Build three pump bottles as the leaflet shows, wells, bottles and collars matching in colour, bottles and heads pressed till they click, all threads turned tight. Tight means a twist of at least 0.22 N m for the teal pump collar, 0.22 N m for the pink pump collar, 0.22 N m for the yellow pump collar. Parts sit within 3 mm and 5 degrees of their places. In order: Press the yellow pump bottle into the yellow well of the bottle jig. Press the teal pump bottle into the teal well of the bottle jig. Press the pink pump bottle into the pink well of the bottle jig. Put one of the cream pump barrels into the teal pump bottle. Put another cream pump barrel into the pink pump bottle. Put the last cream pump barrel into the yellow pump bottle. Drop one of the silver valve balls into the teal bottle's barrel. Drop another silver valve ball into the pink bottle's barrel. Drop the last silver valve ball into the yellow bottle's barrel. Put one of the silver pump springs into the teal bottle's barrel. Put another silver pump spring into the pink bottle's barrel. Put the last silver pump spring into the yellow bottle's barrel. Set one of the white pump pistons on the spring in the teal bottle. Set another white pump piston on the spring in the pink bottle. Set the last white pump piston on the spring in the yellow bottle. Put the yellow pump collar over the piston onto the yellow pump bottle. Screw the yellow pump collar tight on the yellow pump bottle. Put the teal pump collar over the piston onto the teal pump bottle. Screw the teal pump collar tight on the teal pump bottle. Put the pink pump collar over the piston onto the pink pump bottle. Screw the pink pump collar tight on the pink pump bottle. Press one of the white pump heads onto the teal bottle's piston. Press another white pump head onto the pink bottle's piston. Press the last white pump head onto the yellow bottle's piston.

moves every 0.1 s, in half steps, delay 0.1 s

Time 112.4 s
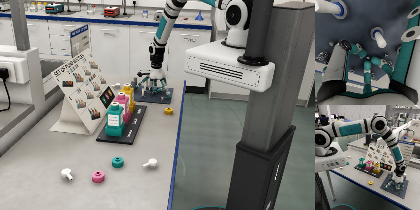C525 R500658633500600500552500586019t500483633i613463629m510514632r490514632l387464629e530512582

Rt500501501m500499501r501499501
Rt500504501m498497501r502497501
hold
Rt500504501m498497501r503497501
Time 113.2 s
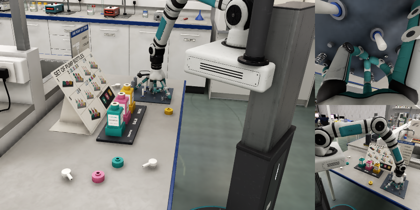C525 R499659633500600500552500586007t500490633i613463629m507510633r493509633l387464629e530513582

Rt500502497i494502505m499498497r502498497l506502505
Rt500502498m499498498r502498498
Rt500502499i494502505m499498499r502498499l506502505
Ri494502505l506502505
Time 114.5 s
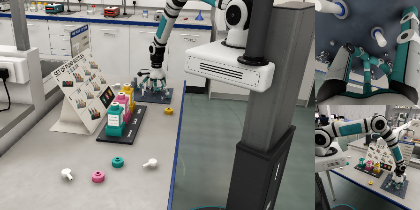C525 R500657632500600500552500586003t500492631i603466638m506508631r493507631l397467638e530511582

R507434499i495502504
R510416490i494502504m488486485r512487485l503501502
R509402475i496501502l500499500
R497404455i500500499l499499499
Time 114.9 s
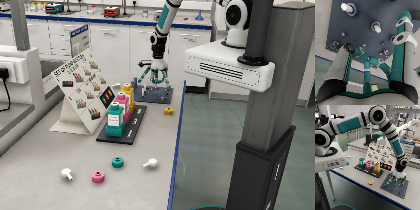C525 R501641631500600500552500586003t500492631i596469642m506508631r493507631l402469642e532499579

R485416435i499500500l499500499
R473434420i497501501r513487485l499500500
R463450409i495502503l502501501
R456464404
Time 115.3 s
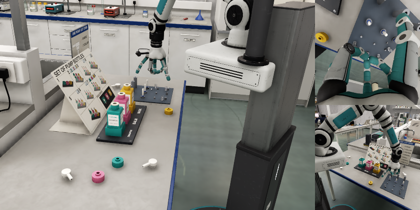C525 R497624616500600501552499586003t500492631i593470643m506508631r493507631l400468640e533481568

R455472403i496501502l500500499
R455476403
R453476402
R453478402
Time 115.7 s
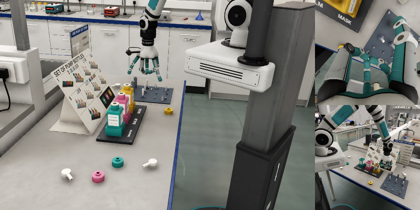C525 R487618594500600501552499586003t500492631i589471645m506508631r493507631l406470644e529472555

R455478403
R454478405
R454480405
R455482403r514488484
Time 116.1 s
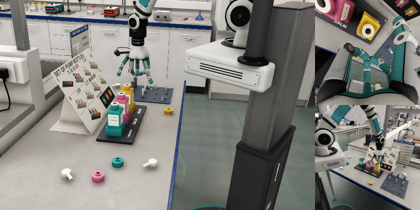C525 R476613572500600501552499586003t500492631i589471645m506508631r493507631l406469644e524467542

R455486403
R455496403
R458508409
R468522433m487487484
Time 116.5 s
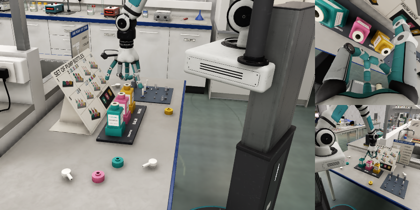C525 R466612553501600501552499586003t500492631i589471645m506508631r493507631l406469644e520465531

R481532460
R493524483
hold
hold
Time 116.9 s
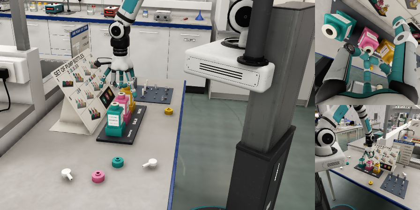C525 R461617542501600500552499586003t500492631i589471645m506508631r493507631l406469644e514469526

hold
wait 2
R504498502
Rr515489484
hold
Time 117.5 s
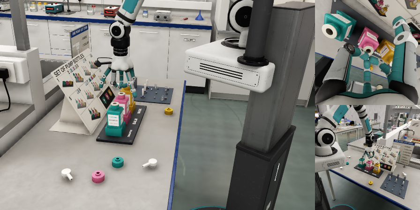C525 R461617543500600500552500586003t500492631i589471645m506508631r493507631l406469644e515469526

hold
R504512502
R503526504
R501530503
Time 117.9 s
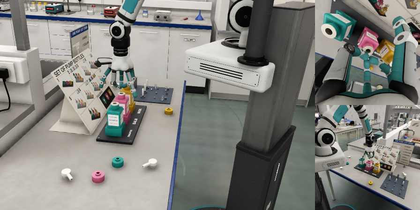C525 R461617543500600500552500586003t500492631i589471645m506509631r493508631l406469644e514470527

R502524501t500512488m489490488r512491488l496498497
R503512499t500504497m496496497r505497497l499499499
Rt500499500m500500501r500500501l499500500
Rm501500500r500501500
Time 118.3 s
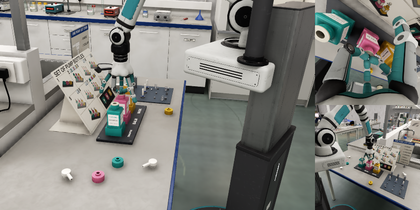C525 R461624543500600500552500586004t500492631i589471645m506509632r493508632l406469644e511473528

Rt500500499m501501499r499501499l498500499
Rt500499499r499501499
Rt500496500i504499498m502503500r498503500l497499498
Rt500493501i512496493m503505501r497505501l492497494
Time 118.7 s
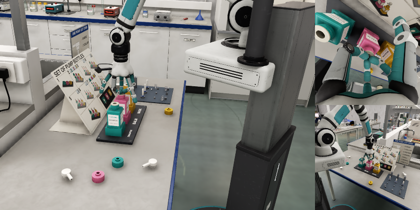C525 R461624543500600500552500586006t500490631i589471645m507510632r493509631l405469643e511473528

Rt500494501i513496492m502504501l487496491
Rt500496501i513496492l490497492
Ri512496492l487496489
Ri510497492r500501500
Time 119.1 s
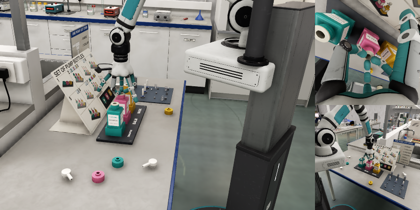C525 R461624543500600500552500586017t500483632i602467638m510514632r490513632l398467638e511473528

Ri506498494l491497492
Ri504499496l494498495
Ri504499496l495498495
R504494502499498502500t500498500m501501500r499501500
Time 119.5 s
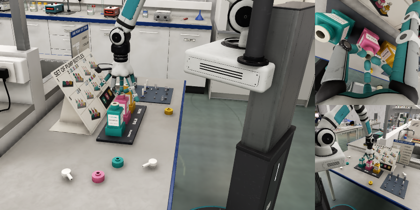C525 R461624543500600500552500586018t500483632i608465633m510514633r490514632l392465634e511473528

R504470505499494502500m502502500r499502500l496499496
R508448515500488500500t500498500l498499498
R520450547500476500500m501501500
R532468581500466500500
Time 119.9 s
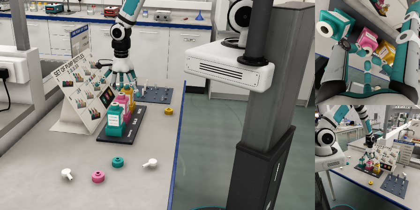C525 R462618545500600500547500588022t500481633i609465633m511515633r489515632l391465632e515469528

R535488599500460500500l496499496
R538500602500460500500
R539508601500460500500
R536512601502460501500
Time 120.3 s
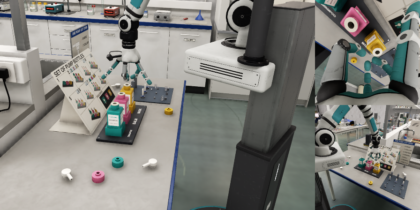C525 R469615565500600499520501598023t500481633i609465633m511516633r489516632l391465632e520468538

R537516600503460499500
R539516601503458499500
R539516601500458500500
R538516602500460500500
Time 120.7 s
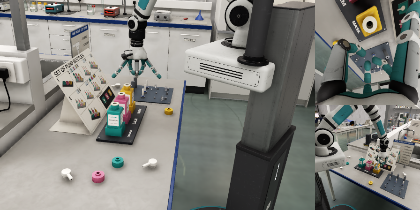C525 R476618587500600500489500599023t500481633i609465633m511516633r489516632l391465632e523473550

R536518601502460501500
R537518600502460501500
R538520598503460499500
R536524597503460499500
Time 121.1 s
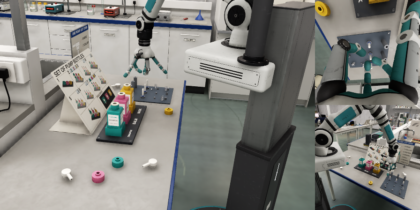C525 R484622610499600499459501591023t500481633i609465633m511516633r489516632l391465632e527480563

R535532596502460501500
R535542591500460500500
R530556580502460501500
R524568565502462501500
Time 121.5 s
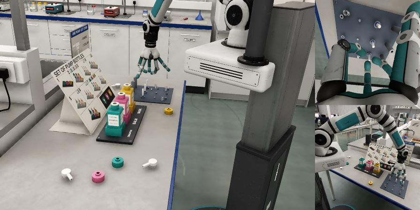C525 R490628629500600499436500577023t500481633i609465633m511516633r489516632l391465632e530493574

R517566541502468501500
R508556518503476499500
R503530504503488499500
R499508497502496501500
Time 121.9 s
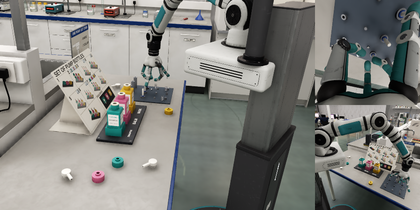C525 R495643642500600499418500557023t500481633i609465633m511516633r489516632l391465632e531508582

hold
hold
hold
hold
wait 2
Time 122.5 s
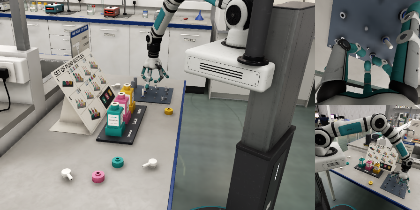C525 R495646642500600500416500554023t500481633i609465633m511516633r489516632l391465632e531509582

hold
R501514498
R502530496
R502538496
R501534498
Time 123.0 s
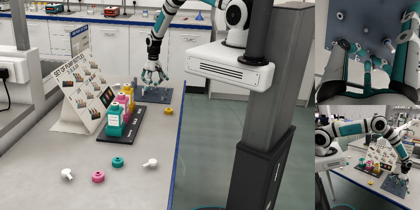C525 R495649642500600499416500554023t500481633i609465633m511516633r489516632l391465632e531512582

R503532499
R503530499
R500524500
R501520498
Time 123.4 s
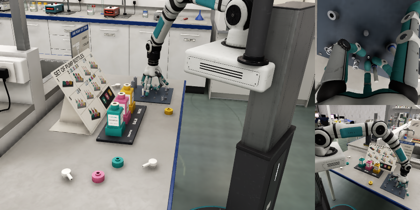C525 R495658642500600499416500554023t500481633i609465633m511516633r489516632l391465632e530518583

R501510498
Ri502499498
Ri503499497
R502504496501500498500t500501501i505498496m499499501r500499501
Rt500504501m497497501r502497501
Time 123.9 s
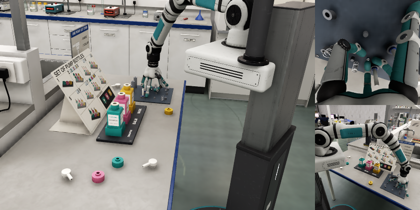C525 R494659642499600500416500554022t500481632i609465633m511515632r489515632l391465632e530520584

Ri503499497
Rt500504500m497497500r503497500
Rt500504500m497496500r503496500
Rt500504501
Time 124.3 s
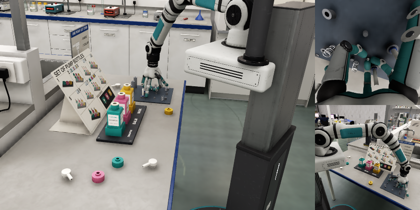C525 R494659642500600500416500554014t500485632i612463630m509512632r491512632l391465632e530520584

Rt500504501m498497501r503497501
Rt500499501m498497501r503497501
Rt500500499i500501500m500499499r501500499l497499497
Rt500502497i495502505m499499497r502499497l500499500
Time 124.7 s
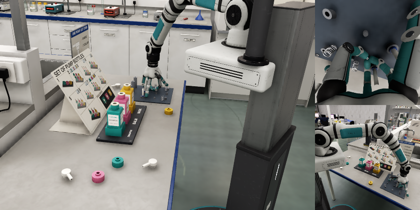C525 R494659642500600501416500554006t500489633i612463630m507509633r493509633l391465632e530520584

Ri494502505m499499498l503501503
Rt500503499i494502505r502499499l504501504
Ri494502505l505502504
hold
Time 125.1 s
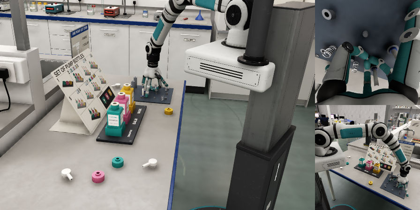C525 R494659642500600500416500554006t500489631i609464632m507508631r493509631l393465634e530520584

Ri494502505m498498499l502501502
Rt500504498m497497498r503497498
Rt500510492i494502505m494492493r507492493l498499499
R504502497t500516485m490487487r510487487l499500499
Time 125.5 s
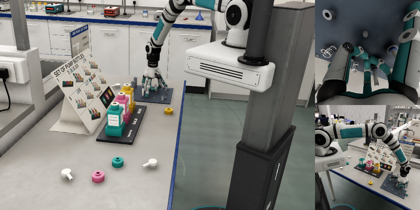C525 R494659642500600500416500554006t500490632i608465633m506509632r493509632l397467638e530520584

R504496497t500517484m489486485r512486485l501500501
R503488499i493502505r512486485l502501502
R501480498t500517484i493502505
R501472498t500514488i494502504m490489489r510488489l502501502
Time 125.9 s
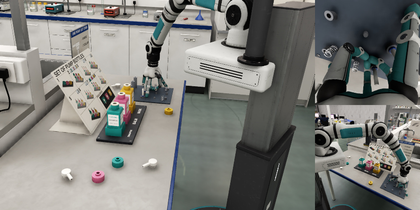C525 R495658642500600500416500554003t500491631i605466636m506507631r493508631l398467639e530519584

R502456496t500512491i494502504m491491491r508490491
R504442488i494502504
R506430467t500512490i495502503r509490490
R512428440500502500500t500513488m490490489r509489489l501500500
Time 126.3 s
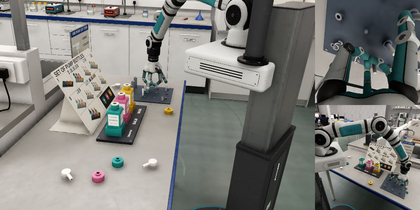C525 R495649641500600500416500554003t500491631i597469642m506507632r493508632l401468641e530511582

R514436419500508500500l501500501
R516446411498514499500t500514486i498500501m489489487r510488487l502500501
R515454406498518499500t500516484m488488485r511486485l503501502
R511458404498520499500t500517483m487487484r512486484l501500501
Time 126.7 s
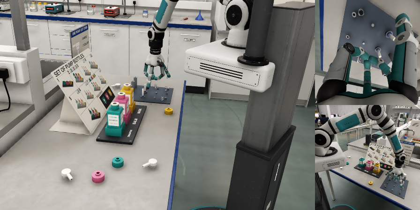C525 R498635625500600501419500559003t500492631i594470643m506507632r493508632l402468641e531491574

R503460402498522499500l501500501
R492460405497522501500
R477458408499520502500l498499498
R462456414500520500500
